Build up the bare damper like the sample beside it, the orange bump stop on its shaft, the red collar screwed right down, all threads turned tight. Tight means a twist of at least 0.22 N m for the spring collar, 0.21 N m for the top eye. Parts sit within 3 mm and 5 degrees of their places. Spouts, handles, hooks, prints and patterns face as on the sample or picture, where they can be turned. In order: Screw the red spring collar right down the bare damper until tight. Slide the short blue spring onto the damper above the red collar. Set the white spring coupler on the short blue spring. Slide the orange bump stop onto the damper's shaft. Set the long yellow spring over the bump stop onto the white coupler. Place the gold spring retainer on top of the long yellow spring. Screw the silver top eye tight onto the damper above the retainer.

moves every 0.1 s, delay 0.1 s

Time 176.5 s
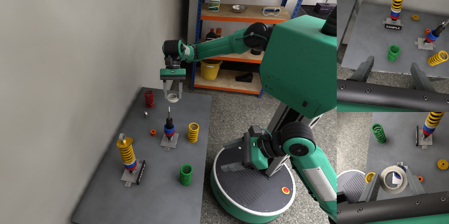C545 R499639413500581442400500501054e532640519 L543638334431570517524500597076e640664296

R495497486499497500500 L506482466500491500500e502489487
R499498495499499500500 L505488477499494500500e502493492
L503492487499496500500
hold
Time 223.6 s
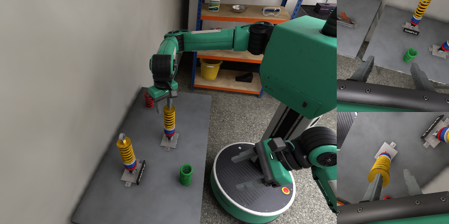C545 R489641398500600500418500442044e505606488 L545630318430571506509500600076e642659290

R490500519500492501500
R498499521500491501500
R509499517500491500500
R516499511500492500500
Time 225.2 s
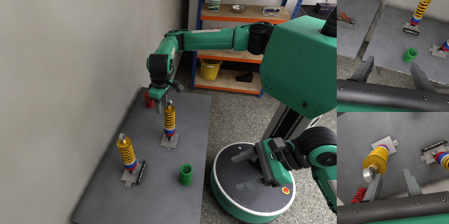C545 R487641401500600500456500410043e505606489 L545630318430571506509500600076e642659290

R515499513500492500500
R523499506500492500500
R526499497500492500500
R525499489500492500500
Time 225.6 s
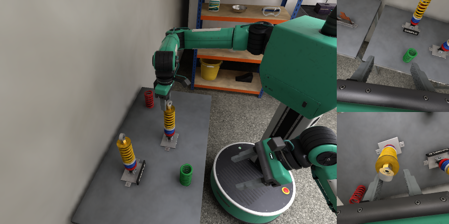C545 R493641405500600500467500405044e507606495 L545630318430571506509500600076e642659290

R518499483500492500500
R508499481500492500500
R496499483500492500500
R487499487500492500500
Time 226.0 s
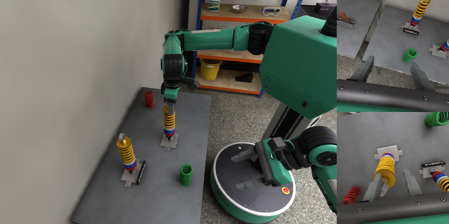C545 R499642399500600500479500402044e505606490 L545630318430571506509500600076e642659290

R482499495500492500500
R479500503500491500500
R484500511500492500500
R491499516499492500500
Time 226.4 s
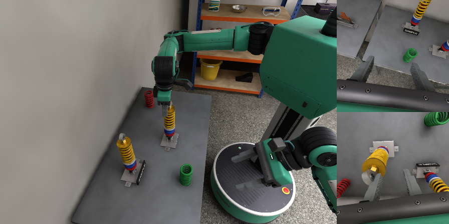C545 R491642397501600500492500400044e505606487 L545630318430571506509500600076e642659290

R503499518499492501500
R513499518500492501500
R522499512501492500500
R525499506501492500500
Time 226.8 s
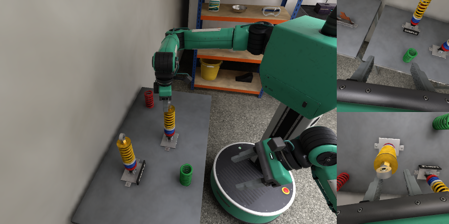C545 R492642404500600500504500400044e506605494 L545630318430571506509500600076e642659290

R512499505500495500500
R497499507
R493500506
hold
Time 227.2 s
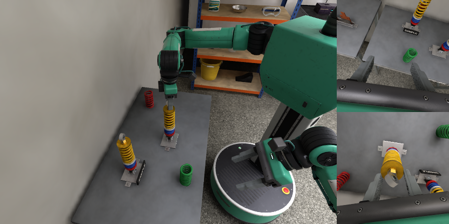C545 R496642407500600500510500400044e507606497 L545630318430571506509500600076e642659290

R501499500
R502498500500500500460
R502498500500500500460
R501499500500500500460
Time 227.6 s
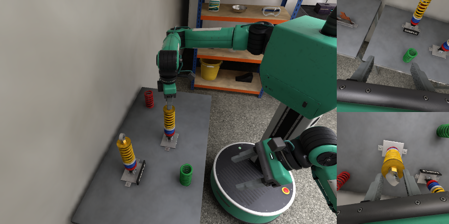C545 R495642407500600500510500400030e508606498 L545630318430571506509500600076e642659290

hold
hold
hold
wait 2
R501499500500513500500e499496498
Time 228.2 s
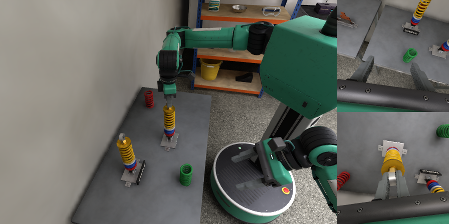C545 R495642407500600500510500400014e508606497 L545630318430571506509500600076e642659290

R501499500500528500500
R501499500500541500500
R501499500500551500500
R500499500499556500500
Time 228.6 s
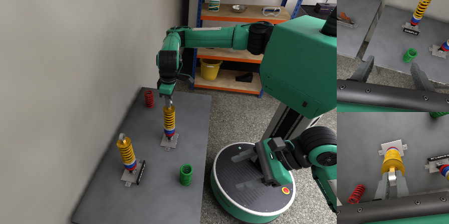C545 R495642407500600500463500407014e507605497 L545630318430571506509500600076e642659290

R500499500499557501500
R500499500500555501500
R500499500500552501500
R500499500500547501500
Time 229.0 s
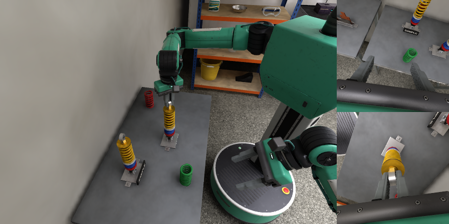C545 R495642407500600500404500474014e508607497 L545630318430571506509500600076e642659290

R500499500499541500500
R500499500499533500500
R500499500500526501500
R500499500500515501500
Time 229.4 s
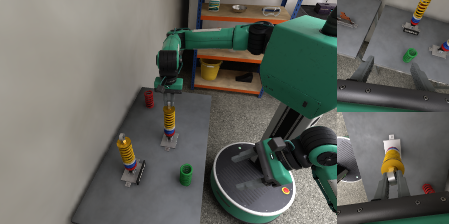C545 R495642407501600500402501519016e508607497 L545630318430571506509500600076e642659290

hold
hold
R500499500500515500500e499497498
R500499500500526500500
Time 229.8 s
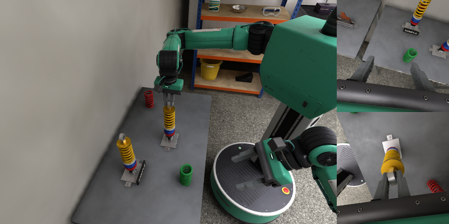C545 R495642407500600500404500529016e508608497 L545630318430571506509500600076e642659290

R500499500500519501500
hold
hold
R500499500500502500530
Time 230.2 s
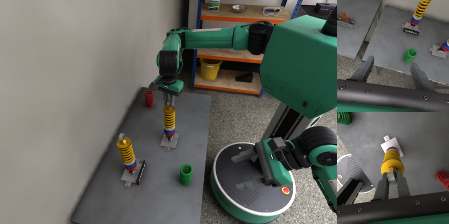C545 R495642407500600500412500548016e508607497 L545630318430571506509500600076e642659290

hold
hold
hold
R502497500
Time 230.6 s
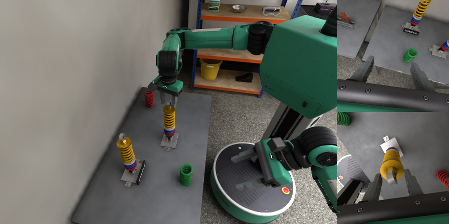C545 R495642407500600500413500550046e508607497 L545630318430571506509500600076e642659290

R501493500
R501487500
R500479503e498482501
R499473509e500478507
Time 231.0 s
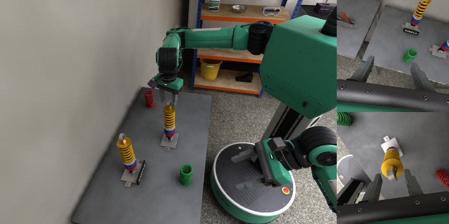C545 R495638407500600500413500549046e507606496 L545630318430571506509500600076e642659290

R496475519e504485515
R492481529
R488487539
R486489545
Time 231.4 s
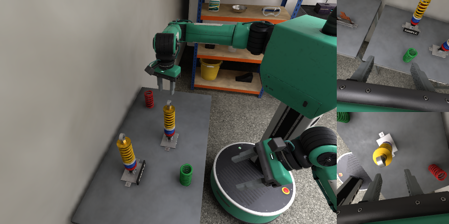C545 R492629417500600500413500549046e509599503 L545630318430571506509500600076e642659290

R487490545
R489491539
R492493528
R496496516
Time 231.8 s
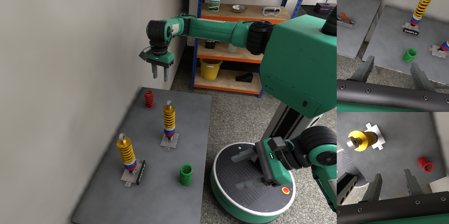C545 R486625435500600500413500550046e516596518 L545630318430571506509500600076e642659290

R499498507
hold
hold
hold
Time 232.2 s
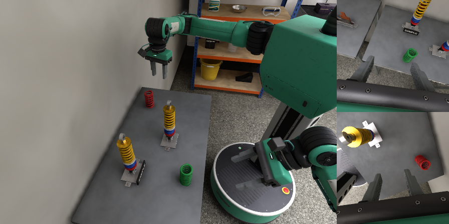C545 R485624438500600500413500550046e518596521 L545630318430571506509500600076e642659290

hold
hold
hold
R502499499
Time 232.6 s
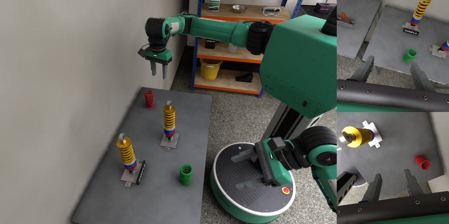C545 R485624438500600500413500550046e518596521 L545630318430571506509500600076e642659290

hold
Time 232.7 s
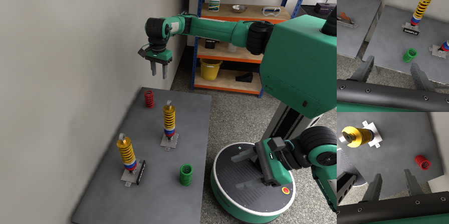C545 R485624438500600500413500550046e518596521 L545630318430571506509500600076e642659290

hold
hold
hold
hold
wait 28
done
